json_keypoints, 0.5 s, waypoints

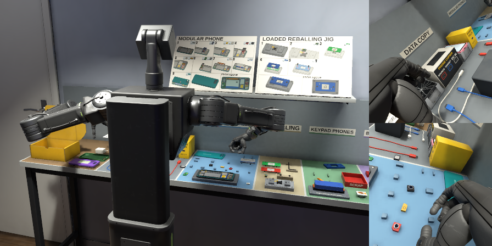R 524 -249 70, -34 14 -93, 39 92 0, 10, tips 14 23 91, 14 56 92, 5 36 62, -8 34 56, -18 33 50. L 386 421 171, 15 -30 -94, -81 51 -29, 81, tips 13 10 103, 18 -89 104, 3 -89 105, -11 -90 102, -24 -88 86. Base. Camera -1074 -434 667, 93 26 -26, 27 -96 0
{"right": {"points": [565.2, -265.9, 181.2, 518.1, -262.9, 69.9, 529.7, -235.4, 69.7], "thumb": [14.0, 23.4, 90.5], "index": [14.4, 55.5, 91.9], "middle": [5.3, 36.3, 62.3], "ring": [-8.4, 34.1, 55.5], "little": [-17.5, 32.8, 50.1]}, "left": {"points": [367.9, 457.4, 284.3, 344.7, 446.6, 156.8, 426.4, 395.8, 185.8], "thumb": [12.6, 10.3, 103.3], "index": [17.7, -89.0, 104.3], "middle": [3.3, -89.5, 105.3], "ring": [-10.5, -90.1, 102.1], "little": [-23.6, -87.9, 85.7]}, "base": [0.0, 0.0, 0.000]}

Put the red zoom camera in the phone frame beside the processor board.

{"right": {"points": [531.6, -241.3, 136.1, 484.4, -245.0, 24.8, 491.4, -216.0, 24.9], "thumb": [14.2, 24.3, 90.4], "index": [14.2, 55.5, 91.8], "middle": [5.3, 36.4, 62.4], "ring": [-8.5, 34.1, 55.5], "little": [-17.2, 32.9, 50.2]}, "left": {"points": [368.5, 457.5, 284.1, 345.1, 446.7, 156.6, 426.9, 395.9, 185.6]}, "base": [-0.1, 0.2, 0.000]}
